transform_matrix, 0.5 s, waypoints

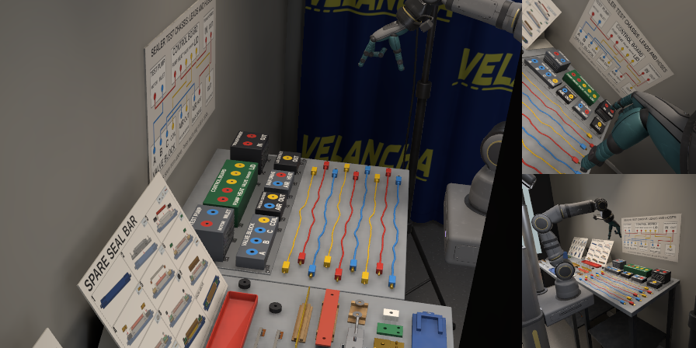R 380 -85 381, 0 0 -100, 100 0 0, 61, tips 13 -11 103, 13 89 104, 5 36 62. Base. Camera 327 1753 969, 16 -88 -44, -98 -20 3
matrix: 0.000 1.000 0.000 0.380 1.000 0.000 0.001 -0.085 0.001 0.000 -1.000 0.381; gripper: 0.061; thumb: 0.013 -0.011 0.103; index: 0.013 0.089 0.104; middle: 0.005 0.036 0.062
base: 0.000 0.000 0.000

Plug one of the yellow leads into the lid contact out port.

matrix: 0.000 1.000 0.002 0.378 1.000 0.000 -0.001 -0.083 -0.001 0.002 -1.000 0.382; thumb: 0.013 -0.010 0.103; index: 0.014 0.089 0.104; middle: 0.005 0.037 0.063
base: 0.010 -0.008 0.014
